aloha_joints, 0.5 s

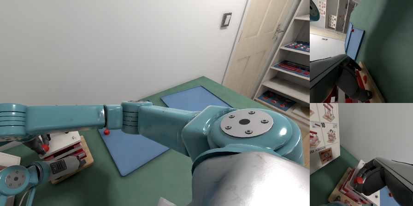R joints 70 21 -59 92 25 -103 77, 591 -143 145, 0 1 -100, 88 -47 0, 18, tips 16 31 124, 24 64 125, 6 64 125. L joints 71 -6 -84 51 91 -38 -82, 539 -167 24, 46 -22 -86, 40 92 -2, 45, tips 11 -6 124, 13 -88 125, 6 -43 73. Torso joints 290. Base. Head -59 37. Camera 118 -74 559, 41 -68 -60, -86 -52 0
[1.245, -0.103, -1.468, 0.884, 1.596, -0.662, -1.428, 0.47, 0.011, -0.006, 0.124, 0.013, -0.088, 0.125, 0.006, -0.043, 0.073, 1.217, 0.366, -1.034, 1.600, 0.435, -1.791, 1.336, 0.19, 0.016, 0.031, 0.124, 0.024, 0.064, 0.125, 0.006, 0.064, 0.125, 0.290, 0.000, 0.000, 0.000, -1.028, 0.649]

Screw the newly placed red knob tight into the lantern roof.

[1.235, -0.117, -1.469, 0.849, 1.602, -0.670, -1.447, 0.47, 0.016, -0.005, 0.124, 0.015, -0.087, 0.126, 0.006, -0.043, 0.072, 1.214, 0.430, -1.038, 1.640, 0.502, -1.668, 1.183, 0.22, 0.016, 0.029, 0.124, 0.024, 0.065, 0.125, 0.006, 0.066, 0.125, 0.289, 0.000, 0.000, 0.000, -1.025, 0.649]
